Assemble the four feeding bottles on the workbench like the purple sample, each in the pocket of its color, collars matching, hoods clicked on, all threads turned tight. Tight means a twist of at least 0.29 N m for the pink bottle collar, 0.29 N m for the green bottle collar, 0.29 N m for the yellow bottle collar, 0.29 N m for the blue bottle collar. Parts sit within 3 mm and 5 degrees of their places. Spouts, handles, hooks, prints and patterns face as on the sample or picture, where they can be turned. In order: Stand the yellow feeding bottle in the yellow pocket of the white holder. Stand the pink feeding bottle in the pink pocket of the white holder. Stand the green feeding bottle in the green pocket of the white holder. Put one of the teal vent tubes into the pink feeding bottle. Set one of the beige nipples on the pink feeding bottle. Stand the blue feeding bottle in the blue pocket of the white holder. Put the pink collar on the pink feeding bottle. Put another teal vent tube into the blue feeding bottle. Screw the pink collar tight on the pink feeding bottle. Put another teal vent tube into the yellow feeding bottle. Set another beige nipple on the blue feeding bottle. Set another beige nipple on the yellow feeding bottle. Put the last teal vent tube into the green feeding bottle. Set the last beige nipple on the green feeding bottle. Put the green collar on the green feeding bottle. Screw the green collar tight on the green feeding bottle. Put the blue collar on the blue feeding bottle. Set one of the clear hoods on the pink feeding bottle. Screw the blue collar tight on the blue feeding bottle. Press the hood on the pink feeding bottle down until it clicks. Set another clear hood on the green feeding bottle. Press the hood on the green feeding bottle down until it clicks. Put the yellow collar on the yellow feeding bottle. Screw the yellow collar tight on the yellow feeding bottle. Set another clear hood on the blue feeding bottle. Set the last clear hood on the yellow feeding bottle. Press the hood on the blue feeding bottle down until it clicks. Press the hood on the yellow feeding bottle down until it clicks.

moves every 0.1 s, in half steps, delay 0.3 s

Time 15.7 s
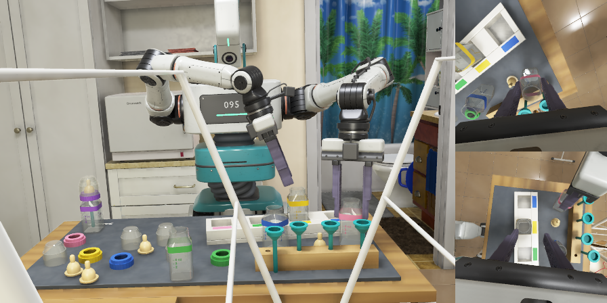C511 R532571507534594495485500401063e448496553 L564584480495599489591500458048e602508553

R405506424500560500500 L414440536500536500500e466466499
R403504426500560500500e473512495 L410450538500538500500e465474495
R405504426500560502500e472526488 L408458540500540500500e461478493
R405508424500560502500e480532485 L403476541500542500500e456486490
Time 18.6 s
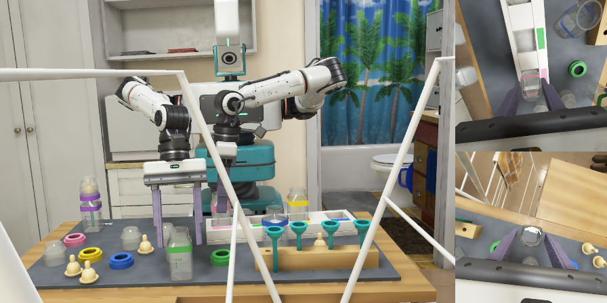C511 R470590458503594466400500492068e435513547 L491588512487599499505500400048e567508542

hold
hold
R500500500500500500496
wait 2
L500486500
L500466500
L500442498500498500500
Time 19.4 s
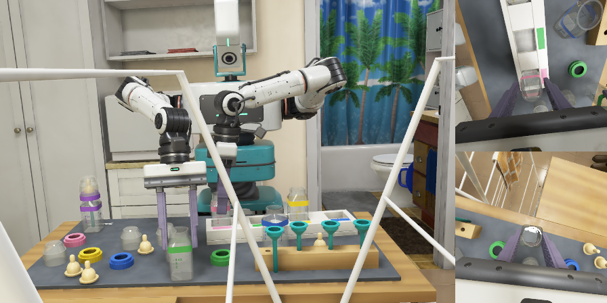C511 R471590458503594466400500492049e435513547 L491588512487599499505500400062e567508542

L503428494500496500500
L513440476500488502500e505474509
L526464454501478504494
L539486428499464508500
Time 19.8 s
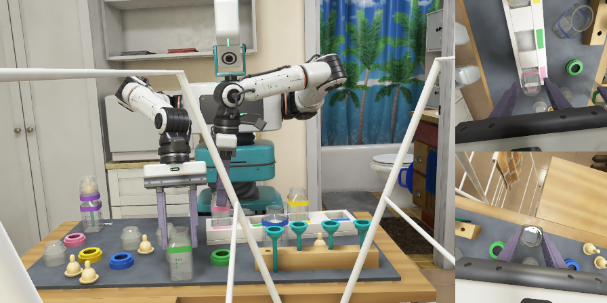C511 R470590458503594466400500492049e435514547 L491581511487599499506500400062e568505543

L550500407498452512500
L555506398496448513500e524514497
R500498500 L555508396493448511500e516512498
R503488504 L553508396491448509500e510516497
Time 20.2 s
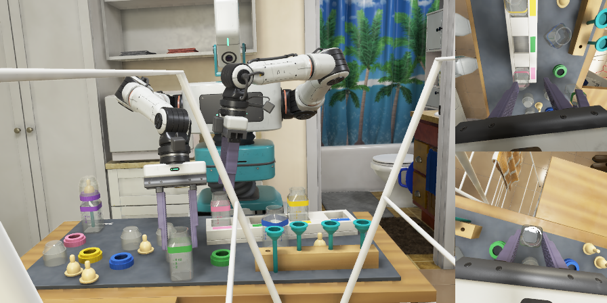C511 R470590458503594466400500492049e435513547 L497571502484599496522500403062e570502545

R510476511 L555508398491448509500e501516494
R526462531 L554506402491450509500
R543454553 L547506411491456507500
R556458569 L534504435493468505500
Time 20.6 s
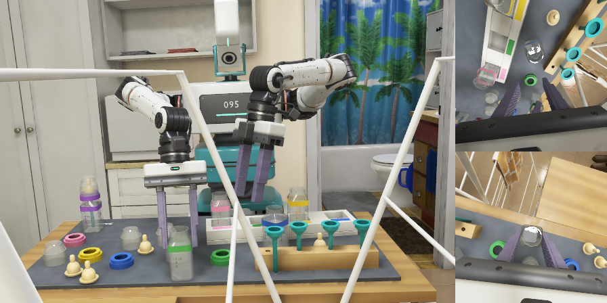C511 R471589458503594466400500492049e435513547 L509573479479597485559500419056e574506544

R563468578502502500500 L519504461494480503500
R567476582e518444526 L508500483496490501500
R570480586e525446525 L501500496
R570484586e527454523
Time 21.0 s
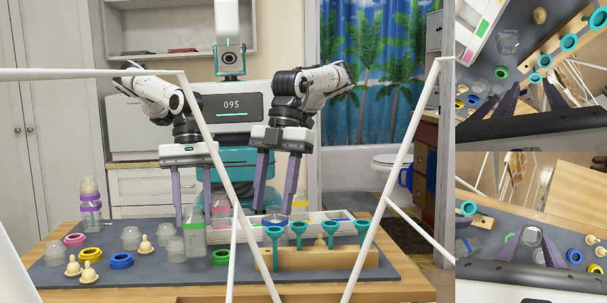C511 R479581469503594465400500492049e434502551 L519574460480594474581501442056e572511542

R572486585500502500500e531462522
R570492586e537466521
R570496584e543470523
R565502578502500500500
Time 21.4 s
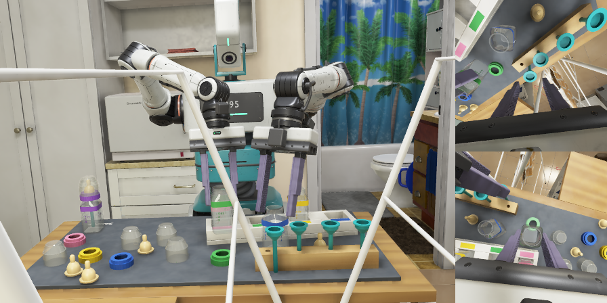C511 R496575489502594466400500493049e440488558 L520574458481594472584500446056e571511542

R558510569502502500500
R543512549
R524510529
R510504513
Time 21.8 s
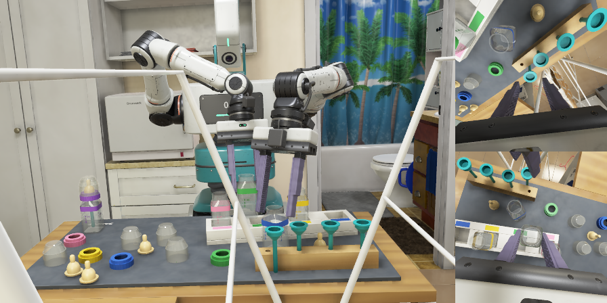C511 R509575505502594465400500494049e447483561 L520574458481594471584500446056e571511542

hold
hold
hold
R502510498 L500510500
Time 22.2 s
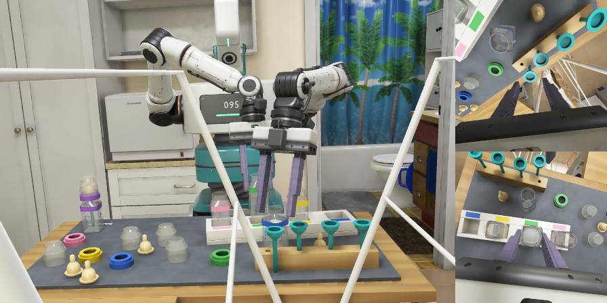C511 R516577513501594466400500495049e452482563 L520574458481594471584500446056e571511542

R501522496 L500520498
R500536498 L500530498
R500544500 L498536500
R500536500 L498530500e500506498
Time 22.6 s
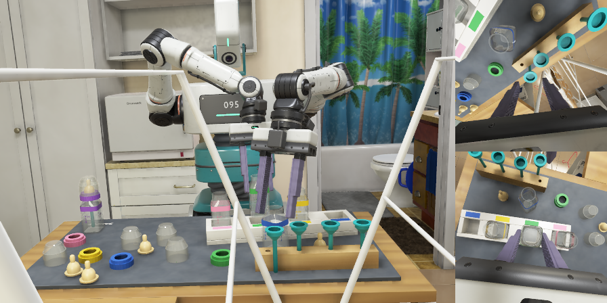C511 R516578513502594466400500495049e452482563 L520576458481594471584500446056e572511542

R500522500 L500518500
R498512500 L500508500
hold
L500502500
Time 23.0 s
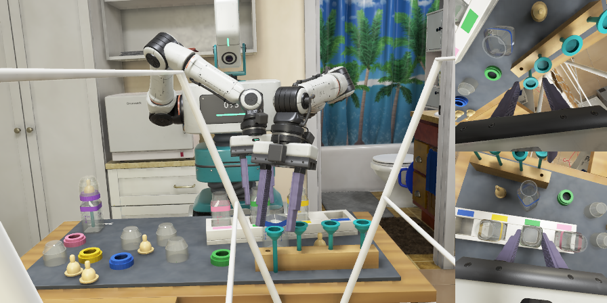C511 R516587512502594466400500495049e455486560 L520582458481594471584500446056e572514541

R502500500500500500514 L500500500500500500478
hold
hold
hold
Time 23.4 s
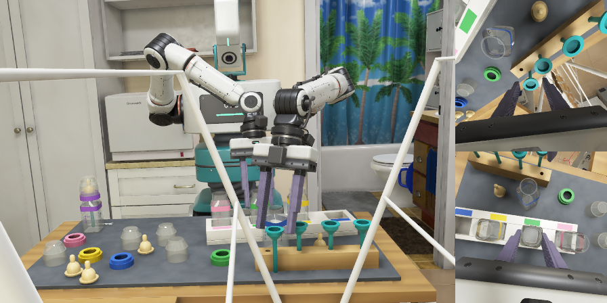C511 R516587512502594466400500495049e455486560 L520583458481594471584500446056e572514541

hold
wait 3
R500486500
R498466500
R498438498
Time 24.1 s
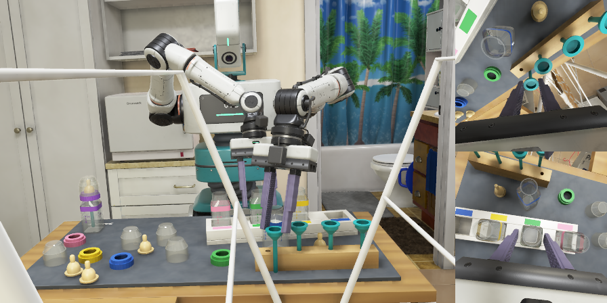C511 R516587512502594466400500495063e455486560 L520583458481594471584500446036e572514541

R494422497 L500498500
R474434489 L500486500
R451460480500498500483 L498468500
R421484466500496500500 L496442503
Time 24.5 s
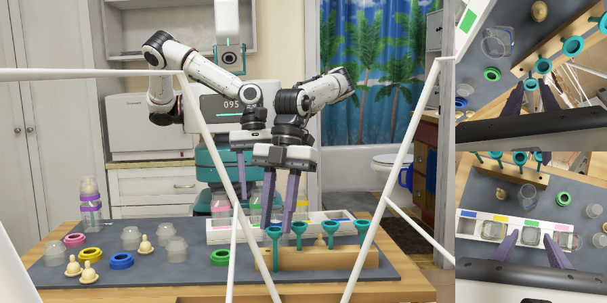C511 R516580512502594466400500495063e453483562 L520583458481594471584500446036e572514541

R399498457500496500500 L493426511
R391506454500496500500e415510501 L481430537
R391512454500496500500e420514505 L468446563e521444523
R391518454500494500500 L456454582
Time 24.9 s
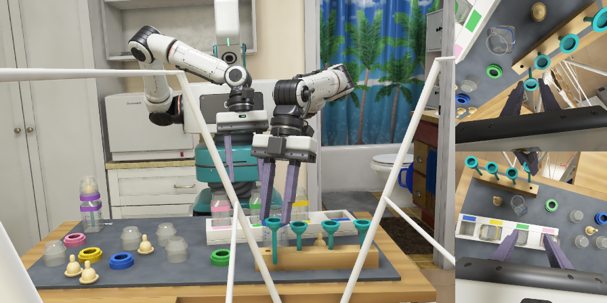C511 R505570508502594466400500493061e441480564 L519576458481594471584500446036e571512542

R391524454e413544495 L452458593
R391526454500496502500e419550497 L446460598
R391526454500496502500e424554502 L446460598
R391524454498496500500e428556505 L449458600
